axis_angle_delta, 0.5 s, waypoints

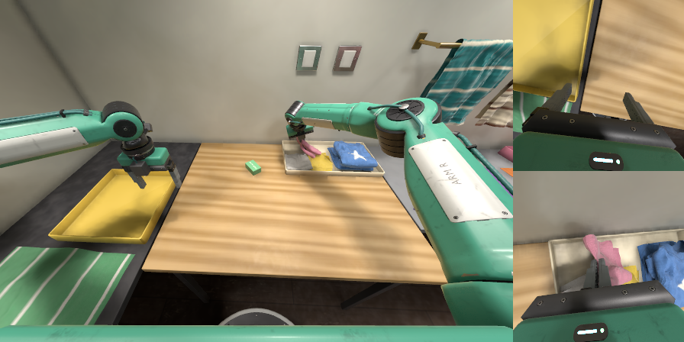R 868 -224 864, 42 -33 -84, -4 -94 35, 3. L 495 298 944, 1 -1 -100, 3 -100 1, 100. Base. Head 0 43. Camera 139 1 1334, 73 0 -69, 0 -100 0

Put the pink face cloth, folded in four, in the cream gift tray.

right position: 0.1 3.0 -2.8; rotation: -1.00 0.04 0.01 8.6; gripper: 0.0
left position: 0.0 0.1 0.0
base: 0.0 0.0 0.0
